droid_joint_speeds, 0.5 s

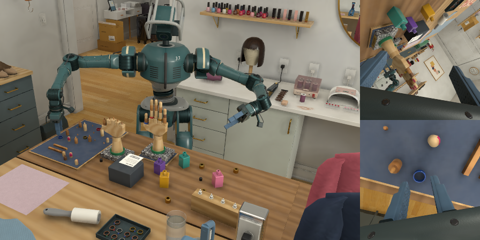R joints 99 92 -115 90 -90 74 -93, 349 -565 55, 0 0 -100, 100 2 0, 34. L joints 54 66 -50 80 138 -62 -123, 545 305 212, 37 -85 -38, 72 0 70, 100. Torso joints 437. Base. Camera 2016 -13 960, -89 5 -45, 4 100 3

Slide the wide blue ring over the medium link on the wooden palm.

[-0.12, -0.06, -0.07, -0.05, 0.03, -0.19, 0.00, 0.69, 0.00, 0.00, 0.00, 0.00, 0.00, 0.00, 0.00, 0.09, 0.000, 0.000, 0.000, 0.000]
